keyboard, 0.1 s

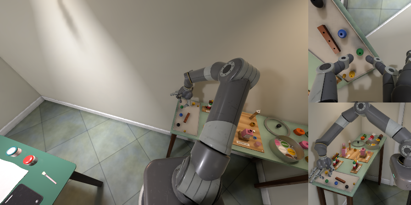R 247 822 655, 0 100 0, -54 0 84, 34, tips 0 -30 176, 30 124 157, 0 27 178, -30 124 157. Base. Camera 894, 0 78 63, 100 0 0

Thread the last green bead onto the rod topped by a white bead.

> d1 f8 x1
